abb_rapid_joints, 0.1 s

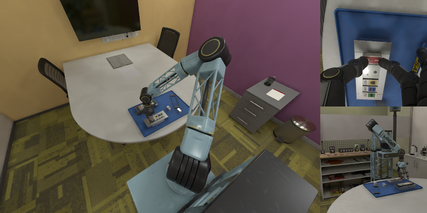R joints 57 56 59 127 105 -47 -127, 561 -84 828, 1 0 -100, 100 1 1, 21, tips 0 -23 176, 30 97 176, 0 21 178, -30 95 177. Torso joints 506. Camera 5 161 1656, 56 -36 -74, -54 -84 0
MoveAbsJ [57.1,55.7,58.7,126.7,105.0,-47.0,-126.7], vmax, fine, tool0;
g_MoveTo 20.7;
Set_thumb [0.0,-23.4,175.7];
Set_index [30.3,97.4,175.6];
Set_middle [0.0,20.6,178.2];
Set_ring [-30.3,94.8,176.6];
Set_torso [506.2];

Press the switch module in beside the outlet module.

MoveAbsJ [56.3,56.7,57.4,126.6,103.3,-46.3,-125.6], vmax, fine, tool0;
g_MoveTo 6.0;
Set_thumb [0.0,6.3,161.1];
Set_index [30.3,97.6,175.5];
Set_middle [0.0,-23.5,152.3];
Set_ring [-30.3,94.7,176.7];
Set_torso [505.3];
